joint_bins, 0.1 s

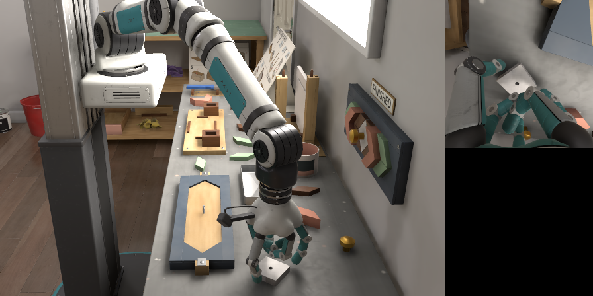R joints 58 67 57 0 56 -110, 433 -589 24, 0 0 -100, 61 79 0, 86, tips 0 -51 147, -21 8 87, 30 41 147, -30 41 147, 15 6 112. Torso joints 717. Base. Camera 325 -1373 622, 1 91 -41, 100 -2 0

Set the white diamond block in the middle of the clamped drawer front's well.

128 129 127 128 128 128 138 128 128 128 128 128 128 128 128 128 128 128 128 128 128 128 128 128 128 128
